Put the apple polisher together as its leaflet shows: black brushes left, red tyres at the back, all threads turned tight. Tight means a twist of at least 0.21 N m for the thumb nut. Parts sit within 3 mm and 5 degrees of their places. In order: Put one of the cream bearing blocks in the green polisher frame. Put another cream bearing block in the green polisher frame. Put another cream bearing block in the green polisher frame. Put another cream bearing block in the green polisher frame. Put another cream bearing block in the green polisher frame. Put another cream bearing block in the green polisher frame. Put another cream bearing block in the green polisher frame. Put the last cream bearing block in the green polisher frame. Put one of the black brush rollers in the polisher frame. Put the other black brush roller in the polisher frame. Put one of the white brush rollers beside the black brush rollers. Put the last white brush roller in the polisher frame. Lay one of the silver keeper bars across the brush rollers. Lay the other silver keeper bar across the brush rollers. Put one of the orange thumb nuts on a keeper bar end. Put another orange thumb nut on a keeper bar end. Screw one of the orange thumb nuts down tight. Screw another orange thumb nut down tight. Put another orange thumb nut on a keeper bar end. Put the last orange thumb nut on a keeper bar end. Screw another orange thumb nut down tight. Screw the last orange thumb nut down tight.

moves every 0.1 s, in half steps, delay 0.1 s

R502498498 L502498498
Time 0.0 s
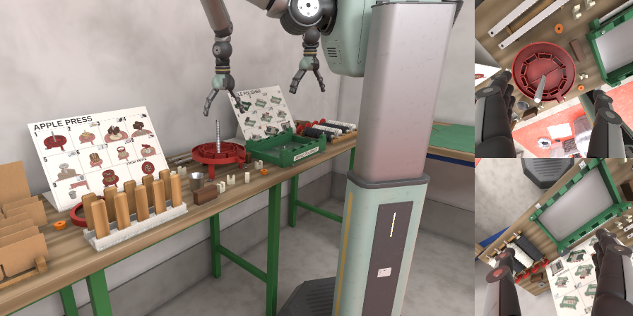C519 R586543622500600500401500483126t500425645i523574647m500574647r477574647e655446613 L490556569500600500599500517126t500576645i523426647m500426647r477426647e474434515

hold
L496496498500494502500
L488494495502488502500
L479490494502480504500
L469488491502472504500
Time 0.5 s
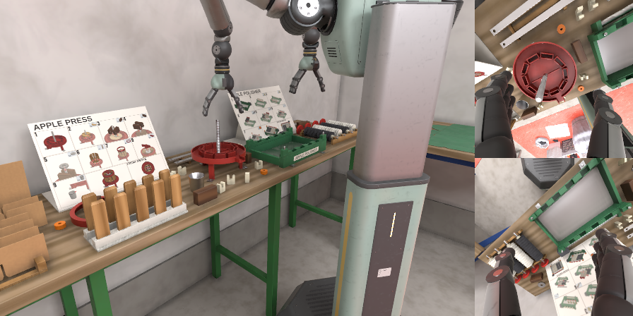C519 R585543622500600500401500483126t500425645i523574647m500574647r477574647e655446613 L488556569499600501597501523126t500576645i523426647m500426647r477426647e474433513

L461486488501464506500
L455484485503456506500
L450482482503448506500e499502468
L444480478503442506500e498506462
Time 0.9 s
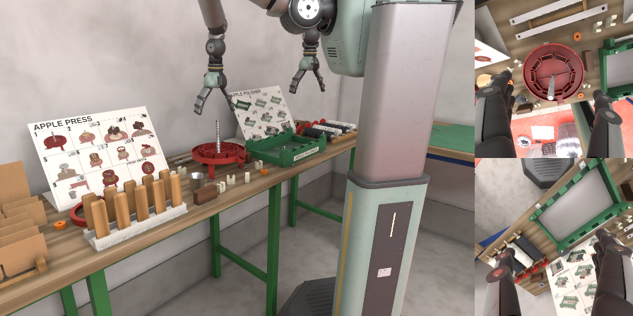C519 R585543622500600500401500483126t500425645i523574647m500574647r477574647e655446613 L480553567495600502589503546126t500576645i523426647m500426647r477426647e475432509

L443480472505436507500e500504462
L441482468505432507500e500504462
L442484464506428505500e499512458
L444486460508424503500e499518454
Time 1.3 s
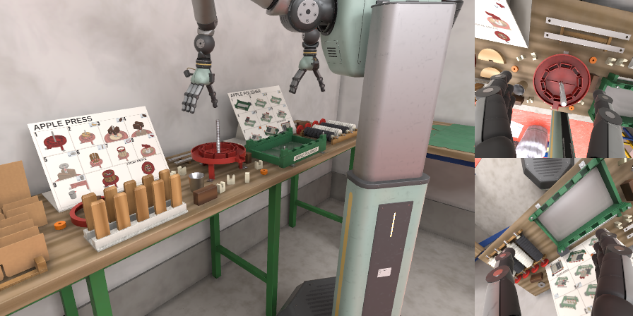C519 R585543621500600500401500483126t500425645i523574647m500574647r477574647e655446613 L467550562491600502558504581126t500576645i523426647m500426647r477426647e475433500

L446488456508422503500e499520454
L451492452506422501500e499522456
L457498451506422501500e498528460
L463502452506422499500e500528460
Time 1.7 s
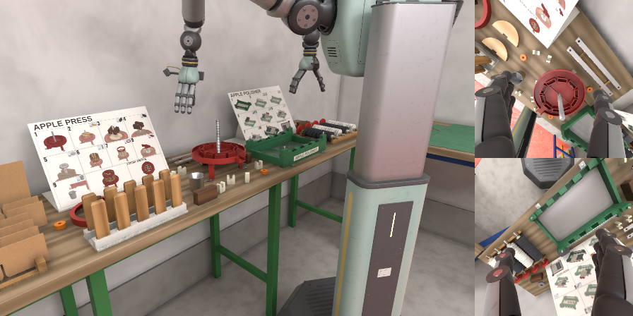C519 R585543621500600500401500483126t500425645i523574647m500574647r477574647e655446613 L455548552489599501504499600126t500576645i523426647m500426647r477426647e476436490

L471506453506424499500e500530462
L477508453506426497500e500532466
L480512458504430496500e497534470
L486514460505434494500e499534474
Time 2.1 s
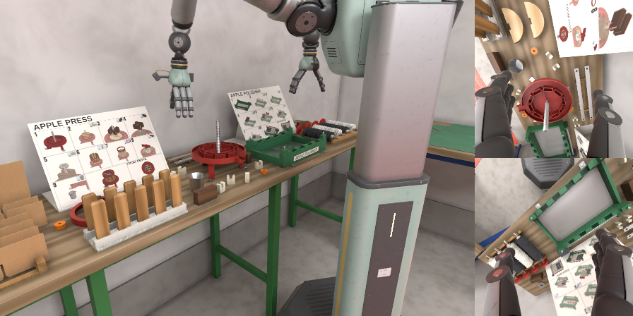C519 R585543622500600500401500483126t500425645i523574647m500574647r477574647e655446613 L447550541491600500443495582126t500576645i523426647m500426647r477426647e477443479

L492516465503440494500e498532478
L495516467503444494500e498532482
L499516472503450494500e498532486
L501514476500458496500e497528492
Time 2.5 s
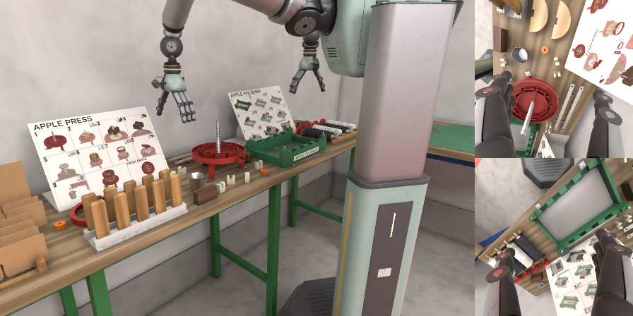C519 R585543622500600500401500483126t500425645i523574647m500574647r477574647e655446613 L445553535496600500415496553126t500576645i523426647m500426647r477426647e477448474

L502512480500464496500e499522492
L503510486500472496500e499516494
L503508488500480498500e498514496
L503504492500488498500e496512504
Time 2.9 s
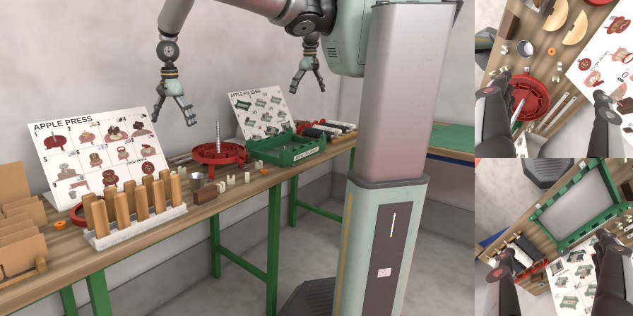C519 R585543621500600500401500483126t500425645i523574647m500574647r477574647e655446613 L445556531499600500403499526126t500576645i523426647m500426647r477426647e477453471

L503500494500494498500
L502498496500498500500
L502498498
hold
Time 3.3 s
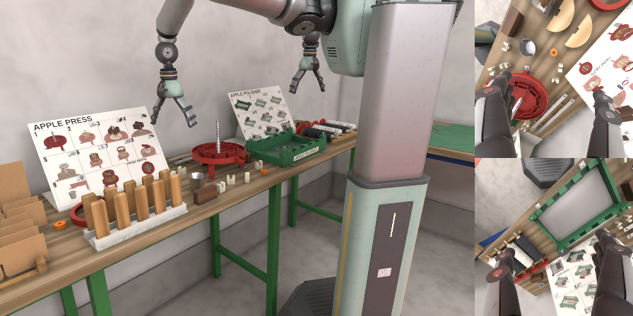C519 R585543622500600500401500483126t500425645i523574647m500574647r477574647e655446613 L445557530500600500402500521126t500576645i523426647m500426647r477426647e477454471

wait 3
L504496496
L506496497
hold
hold
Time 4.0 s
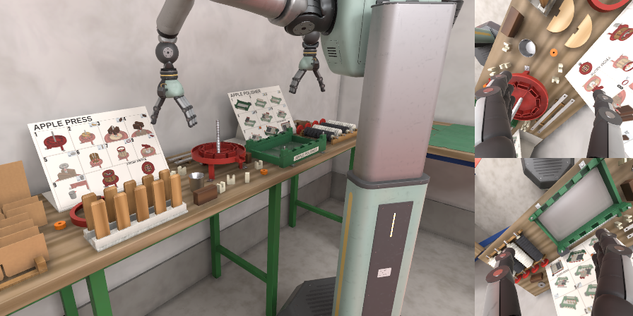C519 R585543622500600500401500483126t500425645i523574647m500574647r477574647e655446613 L445557530500600500402500522126t500576645i523426647m500426647r477426647e477454471

hold
R502504498 L502502498
R502516498e496518500 L502514498e498520504
R504532496e498536500 L502532498e498538504
R504546496e498548500 L502546498e497546506
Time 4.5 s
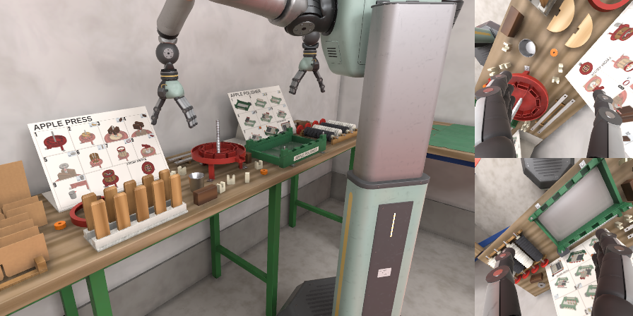C519 R585545622500600500401500483126t500425645i523574647m500574647r477574647e655447613 L445558530500600500402500522126t500576645i523426647m500426647r477426647e477455471

R502550498e496550502 L502550498e497546506
R502548498e494548501 L502546498e497546506
R502542498e496542500 L502540498e498544504
R502528498e498534498 L502528498e500542500
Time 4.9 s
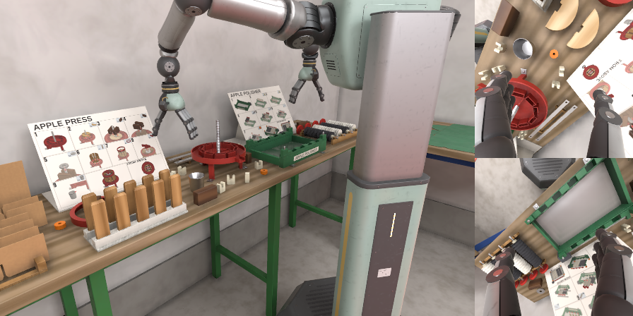C519 R586556621500600500401500483126t500425645i523574647m500574647r477574647e655458613 L445569530500600500402500522126t500576645i523426647m500426647r477426647e477465471

Re498520498 Le500528500
hold
hold
hold
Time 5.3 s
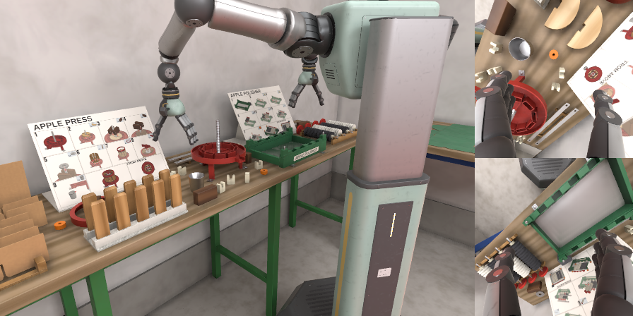C519 R586559621500600500401500483126t500425645i523574647m500574647r477574647e655462613 L445573530500600500402500522126t500576645i523426647m500426647r477426647e477470471

R502502498
R504500498 L502500498t500498500i500502500m500502500r500502500
R514500502 L502502498t500495500i500505500m500505500r500505500
R528498505 L502502498t500492500i500508500m500508500r500508500
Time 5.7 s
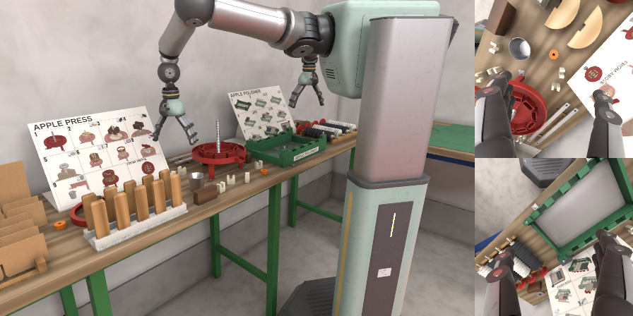C519 R586560621500600500401500483126t500425645i523574647m500574647r477574647e655462613 L445573530500600500402500522126t500575645i523427647m500427647r477427647e477470471

R553498510 L502504498t500490500i500510500m500510500r500510500
R577498516 L502504500t500490500i500510500m500510500r500510500
R596500522 L502504500t500492500i500510500m500510500r500510500
R606500525e585494495 L502504500t500493500i500511500m500511500r500511500
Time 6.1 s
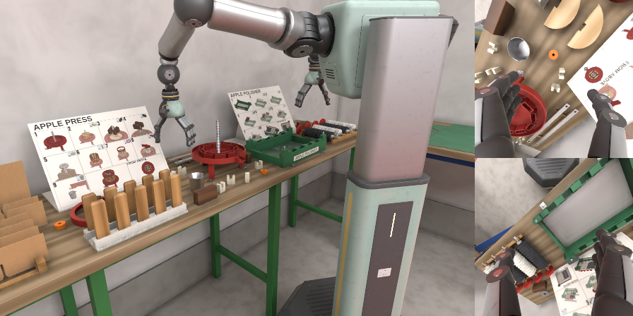C519 R596559624500600500401500483126t500425645i523574647m500574647r477574647e665462614 L445575530500600500402500522109t500564645i523438647m500438647r477438647e477470471

R604498525e586490489 L500510500t500494500i500511500m500511500r500511500
R588498522e572494488 L500514502t500493500i500511500m500511500r500511500
R563500515 L498516502t500493500i500511500m500511500r500511500
R539498508 L496518502t500492499i500511500m500511500r500511500
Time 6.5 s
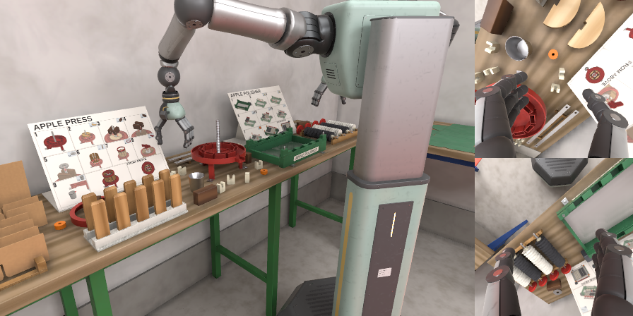C519 R616560630499600500401500483126t500425645i523574647m500574647r477574647e684461612 L445577531500600500402500522088t500557646i523451647m500451647r477451647e476471472

R520498502 L496518502t500491499i500512500m500512500r500512500
L498518504t500490500i500512500m500512500r500512500
L498518502t500490500i500512500m500512500r500512500
L498520502t500490500i500512500m500512500r500512500
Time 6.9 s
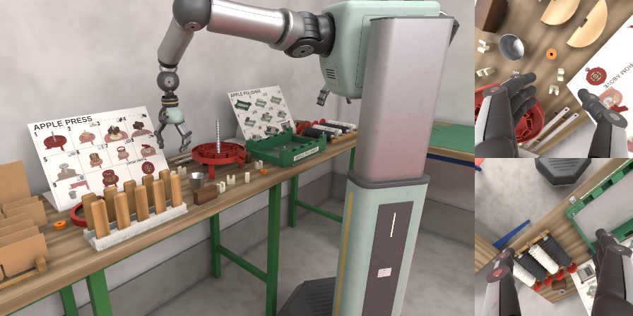C519 R622559631500600500401500483126t500425645i523574647m500574647r477574647e688461611 L443581532500600500402500522065t500548645i523465647m500465647r477465647e475473474

L498522504t500490500i500506500m500506500r500506500
L498524504t500490500i500506500m500506500r500506500
L498524504t500489500
L498524504t500488500
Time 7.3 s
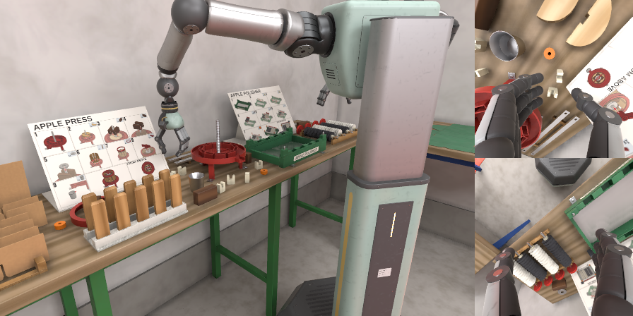C519 R622560631500600500401500483126t500425645i523574647m500574647r477574647e688461611 L442587533500600500402500522042t500536645i523476647m500476647r477476647e473475478

L498522504t500497499i500503499m500503499r500503499
L498522502t500491497i500506498m500506498r500506498
L500520502t500497500i500500499m500500499r500500499
L500518502t500496501i500498501m500498501r500498501
